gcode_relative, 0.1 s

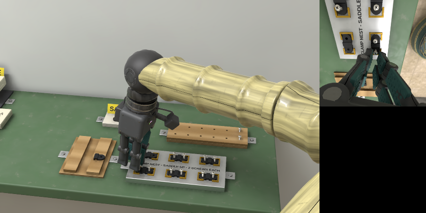R 756 48 847, 0 17 -99, -100 2 0, 12. Camera -6 -358 1533, 77 34 -54, 41 -91 0

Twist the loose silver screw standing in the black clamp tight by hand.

G91 G1 X-3.4 Y-1.1 Z-0.1 A0.0 B0.0 C10.4 S12.1
